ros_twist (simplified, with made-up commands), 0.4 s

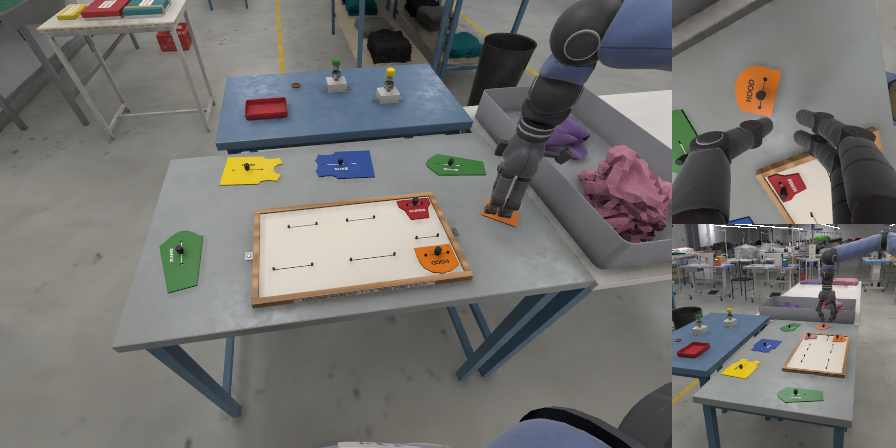R 599 -466 78, -1 0 -100, -88 47 1, 28, tips 0 -26 176, 15 25 178, -15 24 178. Base. Camera 132 -19 605, 65 -9 -75, -15 -99 -1

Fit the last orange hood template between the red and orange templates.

twist: {linear: {x: 0.048, y: -0.104, z: -0.032}, angular: {x: 0.00, y: -0.01, z: -0.41}}
gripper: {position: 0.028}
thumb: {thumb_x: 0.000, thumb_y: 0.000, thumb_z: 0.000}
index: {index_x: 0.000, index_y: 0.000, index_z: 0.000}
middle: {middle_x: 0.000, middle_y: 0.000, middle_z: 0.000}
cmd_vel: {linear: {x: 0.000, y: 0.000}, angular: {z: 0.000}}
